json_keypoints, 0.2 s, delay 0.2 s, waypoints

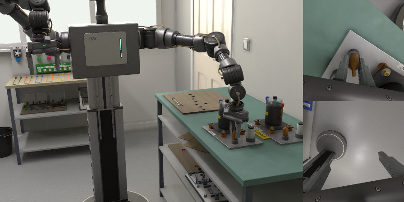R 389 -301 392, 0 0 -100, 50 -87 0, 110. L 572 513 54, 0 0 -100, -94 -35 0, 21. Base. Camera 1940 -247 666, -93 25 -28, 27 96 -3
{"right": {"points": [388.4, -301.3, 511.9, 356.2, -245.1, 391.7, 420.9, -357.9, 392.0]}, "left": {"points": [572.1, 512.6, 174.0, 552.5, 505.8, 54.0, 591.2, 520.3, 54.0]}, "base": [0.0, 0.0, 0.000]}

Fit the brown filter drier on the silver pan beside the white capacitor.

{"right": {"points": [388.4, -302.1, 512.0, 356.2, -245.8, 391.9, 420.2, -358.9, 392.0]}, "left": {"points": [571.3, 513.2, 164.2, 554.2, 506.6, 44.2, 588.1, 519.6, 44.1]}}
